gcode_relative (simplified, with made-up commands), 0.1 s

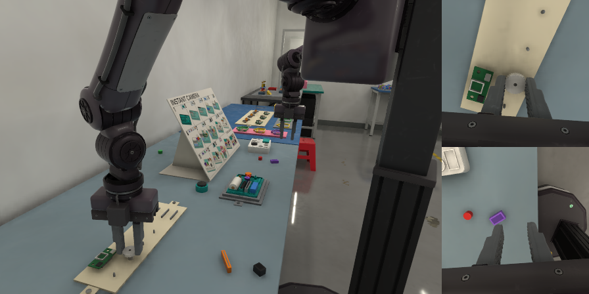R 289 -240 111, 0 0 -100, -94 -34 0, 30. L 287 483 33, 1 0 -100, -82 -57 -1, 25. Base. Camera -124 741 391, 57 -76 -31, -80 -61 3

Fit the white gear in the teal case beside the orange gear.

T2 G91 G1 X-0.1 Y0.5 Z0.6 A-0.1 B0.2 C0.0 S0.0
